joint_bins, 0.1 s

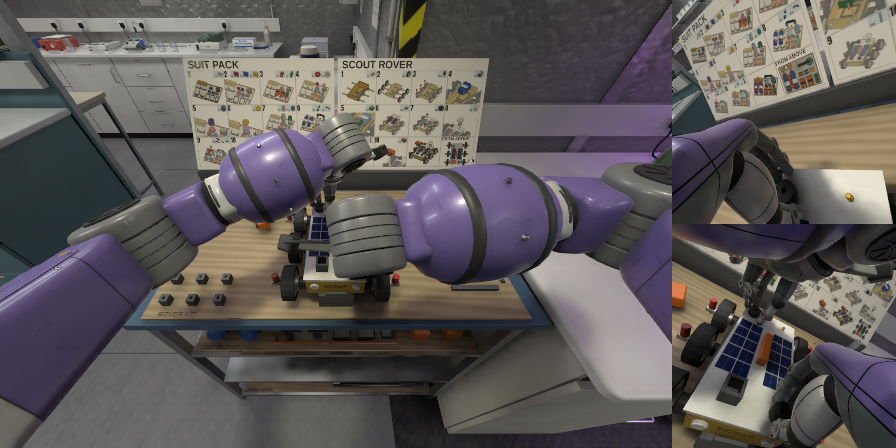R joints 106 28 -91 129 46 -105 111, 426 -35 956, 0 2 -100, 97 -25 0, 15, tips 14 33 124, 25 62 125, 5 62 125, -10 43 55. L joints 95 13 -69 83 30 -105 89, 597 36 956, 0 0 -100, -83 -56 0, 31, tips 15 -24 124, 24 -70 125, 6 -70 126, -10 -40 66. Torso joints 436. Base. Head 0 45. Camera 166 0 1322, 71 0 -70, 0 -100 0

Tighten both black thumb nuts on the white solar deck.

128 128 128 128 128 128 128 1 128 128 128 128 128 128 128 128 128 128 128 128 128 128 128 128 128 128 128 83 128 128 128 128 128 128 128 128 128 128 128 128 128 128 128 128 128 128
